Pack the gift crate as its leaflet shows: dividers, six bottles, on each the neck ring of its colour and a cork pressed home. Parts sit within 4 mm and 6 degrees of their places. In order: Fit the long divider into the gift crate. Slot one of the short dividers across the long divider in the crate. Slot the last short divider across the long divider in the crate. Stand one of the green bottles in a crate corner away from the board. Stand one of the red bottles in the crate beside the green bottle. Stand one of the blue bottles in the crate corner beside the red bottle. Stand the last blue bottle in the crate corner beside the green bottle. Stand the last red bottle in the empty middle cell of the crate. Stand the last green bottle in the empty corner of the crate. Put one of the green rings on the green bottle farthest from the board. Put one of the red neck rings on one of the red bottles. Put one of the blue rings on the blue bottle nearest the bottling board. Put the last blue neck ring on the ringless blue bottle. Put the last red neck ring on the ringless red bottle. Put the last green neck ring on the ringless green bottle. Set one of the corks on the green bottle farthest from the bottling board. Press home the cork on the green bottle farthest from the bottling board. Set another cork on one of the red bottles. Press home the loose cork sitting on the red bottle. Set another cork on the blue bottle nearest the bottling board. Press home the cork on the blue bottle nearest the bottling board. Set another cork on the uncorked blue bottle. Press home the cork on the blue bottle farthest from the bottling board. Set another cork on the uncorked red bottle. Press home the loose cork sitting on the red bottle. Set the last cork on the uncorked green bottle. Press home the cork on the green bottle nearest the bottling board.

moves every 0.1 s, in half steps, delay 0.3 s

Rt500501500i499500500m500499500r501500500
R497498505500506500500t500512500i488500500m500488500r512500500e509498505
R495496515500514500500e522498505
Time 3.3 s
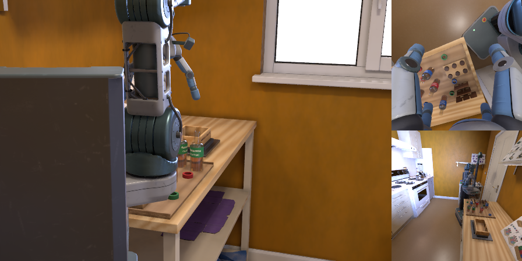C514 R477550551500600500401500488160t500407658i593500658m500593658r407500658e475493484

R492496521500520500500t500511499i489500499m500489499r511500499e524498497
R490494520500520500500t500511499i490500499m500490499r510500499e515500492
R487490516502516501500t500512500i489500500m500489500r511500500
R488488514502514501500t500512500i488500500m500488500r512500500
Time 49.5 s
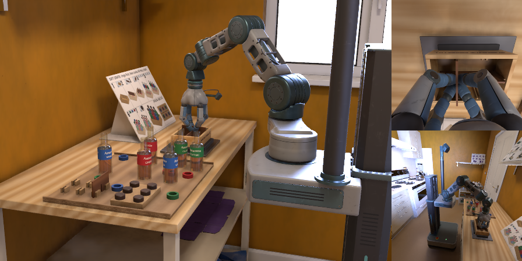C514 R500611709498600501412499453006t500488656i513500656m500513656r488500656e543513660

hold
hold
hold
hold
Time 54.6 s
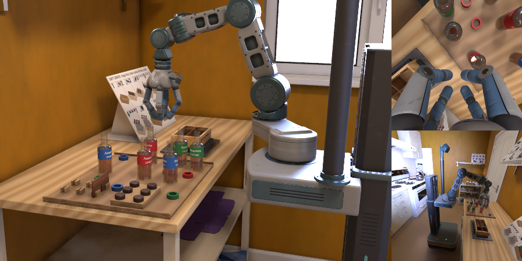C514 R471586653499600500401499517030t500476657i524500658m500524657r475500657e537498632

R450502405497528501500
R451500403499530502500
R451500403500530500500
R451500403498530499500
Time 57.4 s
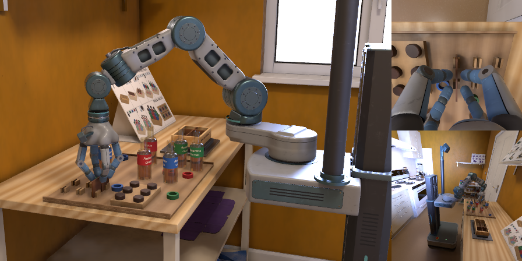C514 R432615577500600500453500588030t500476657i524500658m500524657r475500657e492513595

hold
Rt500505500i495500500m500495500r504500500
hold
Rt500505500i495500500m500495500r504500500
Rt500505500i495500500m500495500r505500500
Rt500505500i495500500m500495500
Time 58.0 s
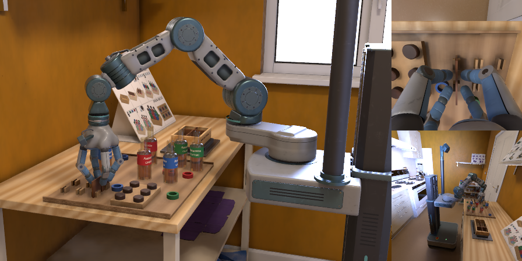C514 R432616577500600500453500588028t500477658i523500658m500523657r476500657e492514594

Rt500505500i495500500m500495500r505500500
Rt500505500i495500500m500495500r505500500
Rt500501500i494500500m500495500r505500500
Ri500500499m500500499r505500500
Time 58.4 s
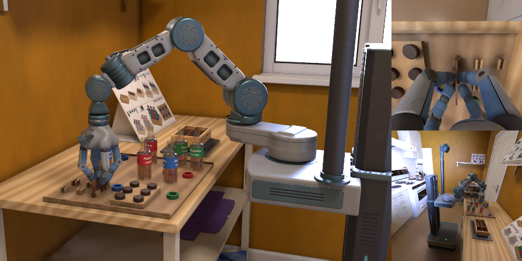C514 R432616577500600500453500588014t500484658i517500658m500517658r481500657e492514594

Rt500507497i492500496m500492496r507500497
Rt500516491i478500486m500479487r520500487
Rt500523485i467500476m500467477r530500477
R500490500t500524485i465500474m500465475r532500476
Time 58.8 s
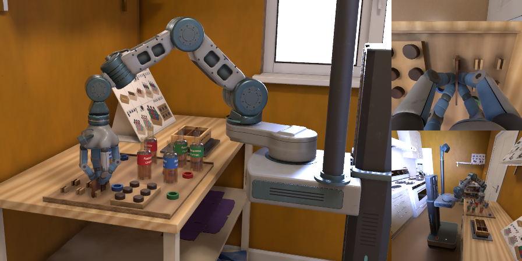C514 R432616577500600500453500588010t500485658i514500659m500514658r485500658e492514594

R500472500r531500477
R503452504500496500500m500467475e520486510
R506434510500488500500e528482516
R511422522500480500500
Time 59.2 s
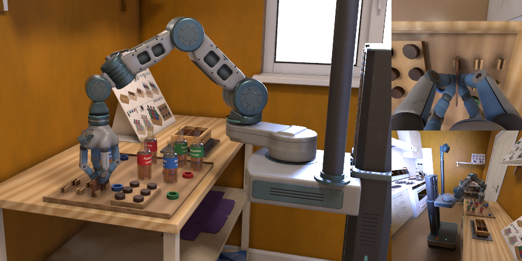C514 R432616577500600500453500588004t500489656i512500657m500512657r488500656e492513594

R518410536500474500500
R526406547501470498500
R528406555501470498500
R532416561500470500500
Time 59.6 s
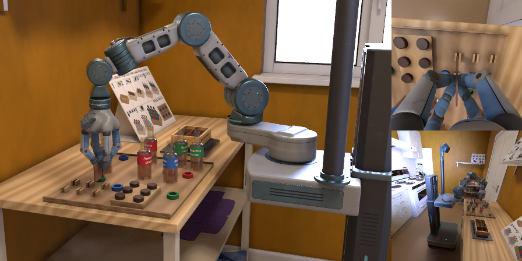C514 R433603579499600499446500584004t500489657i512500657m500512657r488500656e498509597

R535426567500470500500
R540448576501470498500
R544476585501472498500
R548496592501472498500
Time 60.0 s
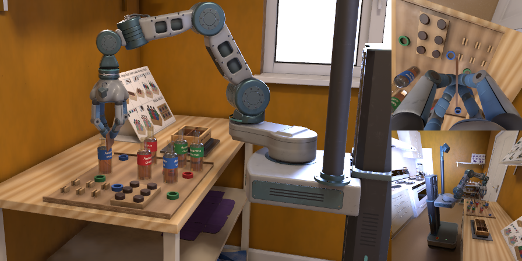C514 R439583590499600499429500570004t500489657i512500657m500512657r488500656e509502605

R551502598501470498500
R551504598501470498500
R551504598500470500500
R553504599500470500500
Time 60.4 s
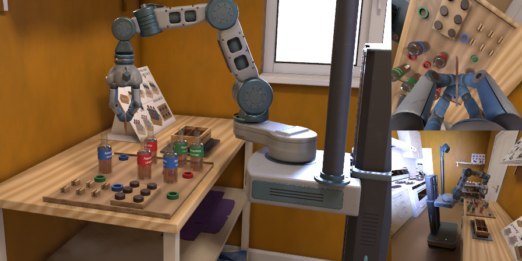C514 R448577608500600499415500553004t500489657i512500657m500512657r488500656e519498613

R553504599502472501500
R551506598503472499500e539500538
R551504598501470498500
R553506599500470500500
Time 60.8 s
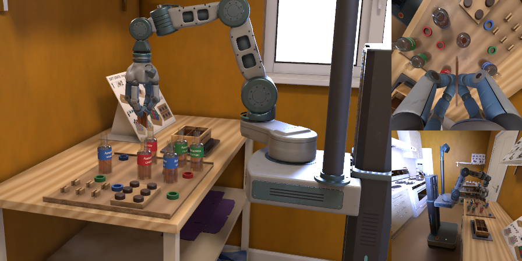C514 R459577629500600499406500533004t500489657i512500657m500512657r488500656e530497622

R551510598500470500500
R551512598503470499500
R551516598503470499500
R549520597500472500500
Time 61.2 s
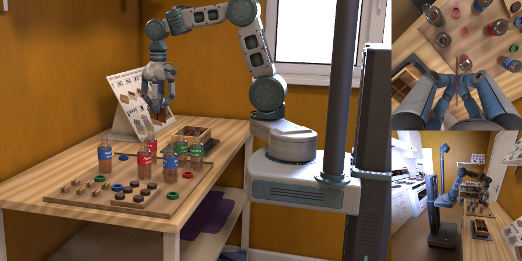C514 R470579650500600499401500512004t500489657i512500657m500512657r488500656e538497629

R549524597500472500500t500522486m501467475
R550528595502470501500m501467475
R550532592502470501500m501467475
R546538586503470499500m501467475
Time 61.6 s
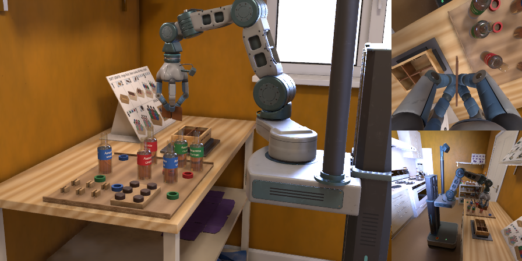C514 R481582670500600499400500491004t500489657i512500657m500512657r488500656e542498637

R540548576503470499500m501467475
R527552552500472500500m501467475
R514546525500476500500m502467475
R504532506502482501500m502467475
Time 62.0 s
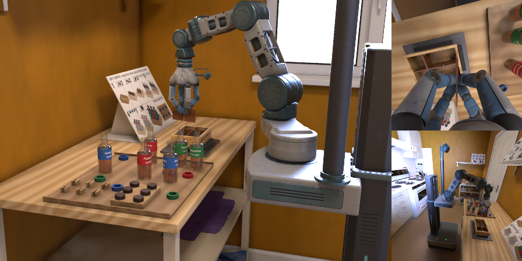C514 R492589690500600499405500469004t500489656i512500657m500512657r488500656e544501646

Rm502467475
Rm502467475
Rm502467475
R498500499t501522486m502467475
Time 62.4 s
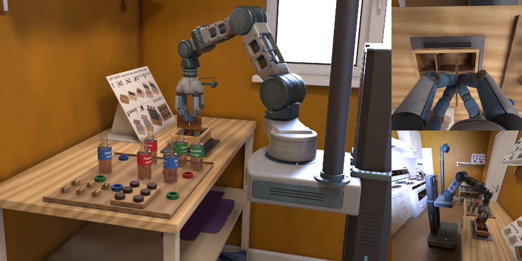C514 R495598697500600499412500453004t500489656i512500657m500512657r488500656e543505651

Rt501522486m502467475
Rt501522486m502467475
R500504500499500497500t501522486m502467475
R503508499t501522486m502467475e500508504
R503512499t501522486m502467475
R504512500t501522486m502467475
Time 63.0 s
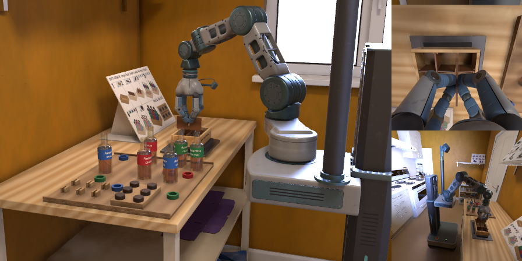C514 R495599697500600500412500452004t500489656i512500657m500512657r488500656e543505651

R503512499t501522486m502467475
R500510500t501522486m502467475
R500508500t501522486m502467475
R500508500t501522486m502467475
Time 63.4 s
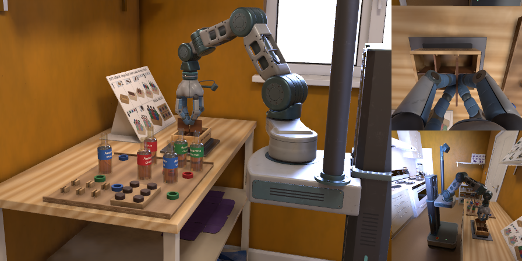C514 R496601697501600499412500452004t500489656i512500657m500512657r488500656e543506652

R498508499t501522486m502467475
R500508500t501522486m502467475
Rt501522486m502467475
Rt501522486m502467475
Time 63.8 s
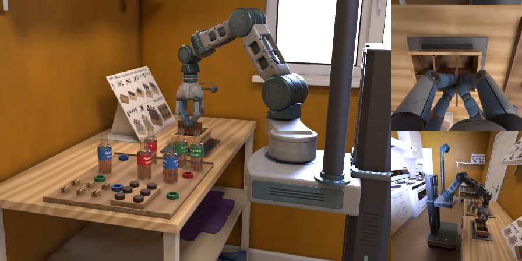C514 R496603697501600499412500452004t500489656i512500657m500512657r488500656e543506652

Rt501522486m502467475
Rt501522486m502467475
Rt501520488i469499478m503470478r528499480
R500504500t501516491i474499483m503474483r523499485
R498510499t501514493i477499486m503478486r520499488
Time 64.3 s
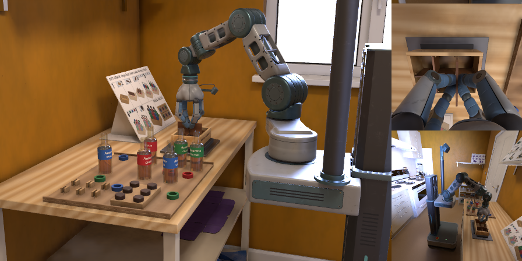C514 R496604697501600499412500452004t500489656i512500657m500512657r488500656e542507653

R498512499t501512494i480499488m503480488r517499490
R500512500t501511494i481499489m503482489r515499490
R500512500t501510494i483499490m503483490r514499491
R500512500t501510495i484499491m503484491r513499492
R500510500t501509495m503485491r512499493
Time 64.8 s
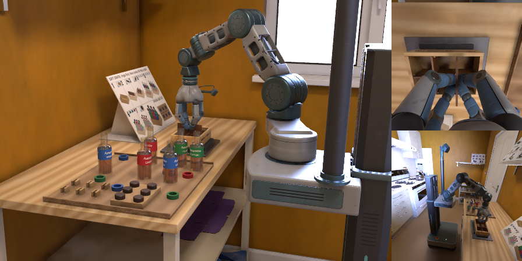C514 R496606697501600499412500452005t500488657i512500657m500512657r488500656e542507653

R500510500t501509496i485499492m503486492r511499494
R500512500t501509496i485499492m503486492r511499494
R500512500t501509496i486499492m503486492r511499494
R500512500t501508496i486499492m503487493r511499494
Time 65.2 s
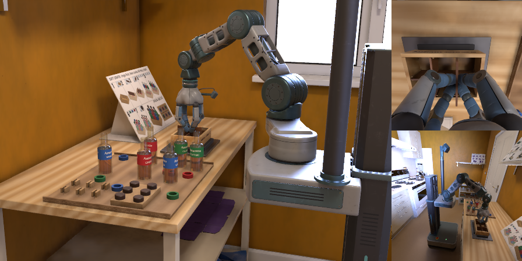C514 R496608697501600499412500452005t500488657i512500657m500512657r487500656e541508654

R500512500t501508496i486499493m503487493r510499495
R500514500t501508496i486499493m503487493r510499495
R500500500t501508496i486499493m503487493r510499495
Rt501508496i486499492m503487493r510499495
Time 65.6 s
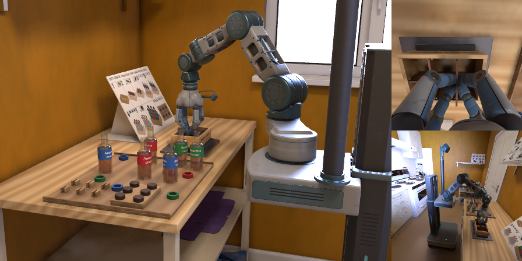C514 R496610697501600499412500452005t500488657i512500657m500512657r487500656e541509654

Rt501508496i486499492m503487493r510499495
Rt501508496i486499492m503487493r510499495
Rt501508496i486499492m503487493r510499495
Rt501508496i486499492m503487493r510499495
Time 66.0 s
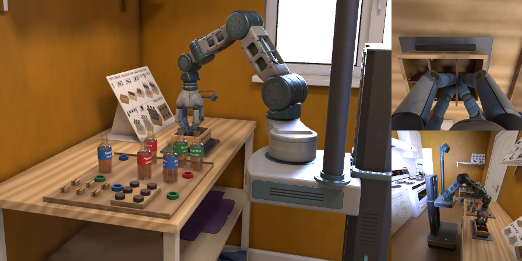C514 R496610697501600499412500452006t500488657i513500657m500512657r487500656e541509654

Rt501508496i486499492m503487493r510499495
R498506499t501508496i486499492m503487493r510499495
R498510499t501508496i486499492m503487493r510499495
R500514500t501508496i486499492m503487493r510499495
R500518500t501508496i486499492m503487493r510499495
R501522498t501508496i486499493m503487493r510499495
R501526498499498497500t501508496i486499493m503487493r510499495
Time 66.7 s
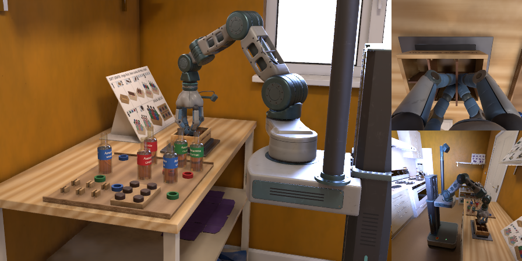C514 R496611697501600500412500453006t500488657i512500657m500512657r487500656e540509654

R500528500t500509495r512500494
R500518500
R501514498
R500518500
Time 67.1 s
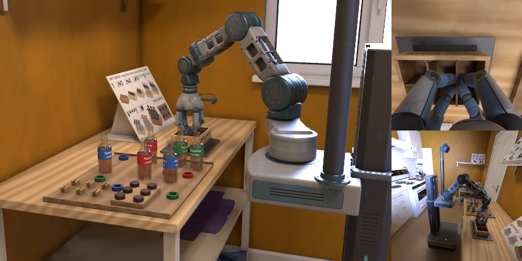C514 R496614697502600499412501452006t500487657i513500657m500513657r487500657e540510655

hold
hold
R499502502500500500500
hold
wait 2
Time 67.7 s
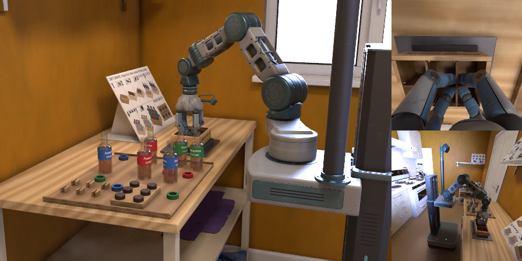C514 R496614697501600500412501452006t500487657i513500657m500513657r487500657e539510655

hold
R500500500
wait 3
Rt500506497i491500495m500492496r507500496
Rt500501499i499500499m500499499r501500499
Rt500498500i502500500m500502500r498500500
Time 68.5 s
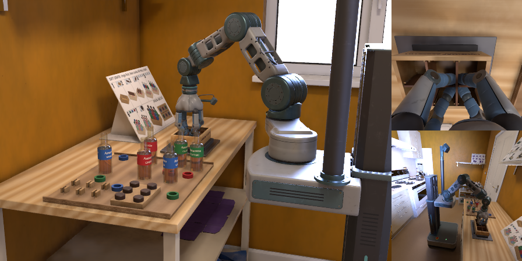C514 R496614697501600500412501452007t500487657i513500657m500513657r487500657e539510655

Rt500496500i504500500m500504500r496500500
Rt500492500i508500500m500508500r492500500
Rt500485500i515500499m500515500r485500500
Rt500489500i512500500m500511500r489500500
Ri506500500r494500500
Rt500499500
hold
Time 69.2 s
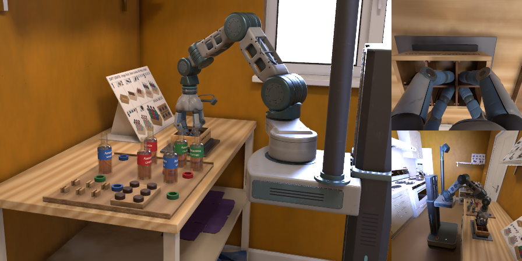C514 R496614697501600500412501452025t500477657i522500657m500522657r478500657e539510655

R500496500
R501484498
R500466491
R497442474
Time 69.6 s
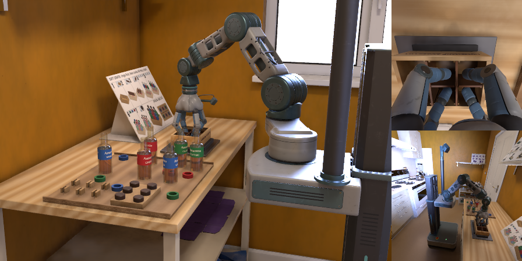C514 R496614697501600500412501452038t500472657i528500657m500528657r472500657e539510655

R495426453
R492428428
R490440410
R488450400498500499500
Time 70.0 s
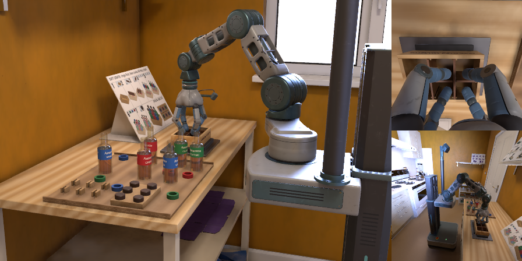C514 R496607695501600500412501452038t500472657i528500657m500528657r472500657e541507652

R488454395
R488458395
R488460395497500501500
R488462395
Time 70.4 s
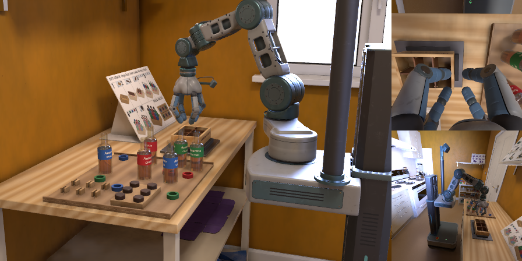C514 R494593677501600500412501452038t500472657i528500657m500528657r472500657e547499640

R490466396
R488474400
R489488416
R493506443
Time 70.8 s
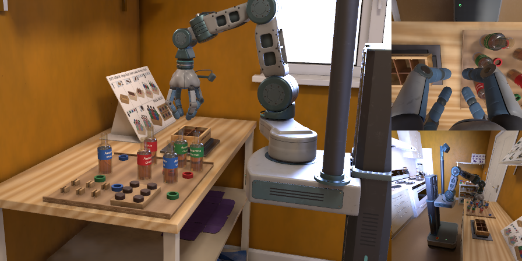C514 R491585655500600500412500452038t500472657i528500657m500528657r472500657e554495630

R498516470
R499512488
R499504497
hold
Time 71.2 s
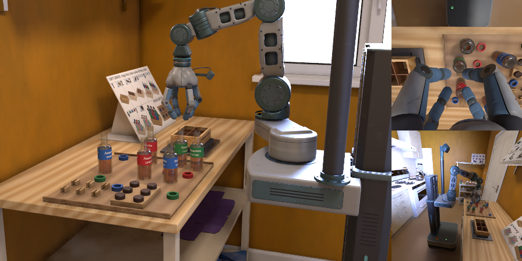C514 R489582638500600500412500452038t500472657i528500657m500528657r472500657e556493625

hold
R499516502
R499534502502502501500
R499548502
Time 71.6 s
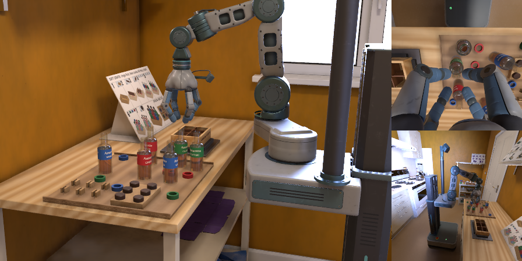C514 R489583637501600499412500452038t500472657i528500657m500528657r472500657e556493625

R499550502
R499542502
R500530500
R500514500
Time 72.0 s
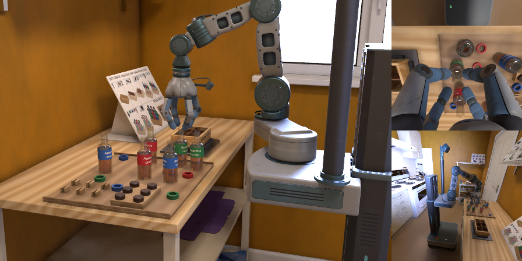C514 R489591637500600500412500453038t500472657i528500657m500528657r472500657e553494625

R500504500
hold
hold
Rt500504500i495500500m500495500r504500500
